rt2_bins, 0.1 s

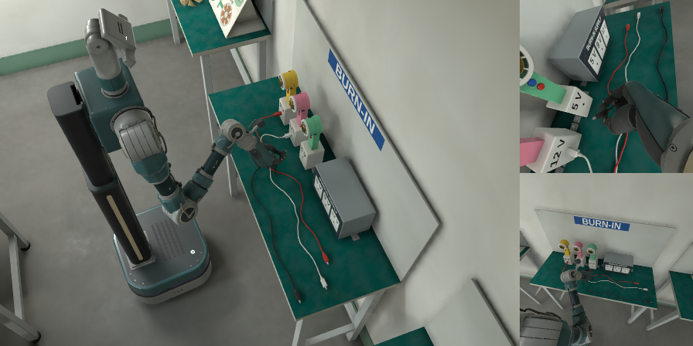R 521 -178 880, 76 17 -62, -7 -94 -34, 0, tips 9 38 122, 23 56 125, 6 45 62, -10 43 56, -22 41 51. Base. Camera 21 -1095 2396, 22 49 -84, 91 -42 0

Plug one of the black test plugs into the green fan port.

0 133 125 122 129 129 127 255 128 128 128 128 128 128 128 128 128 128 128 128 128 128 128 128 128 128
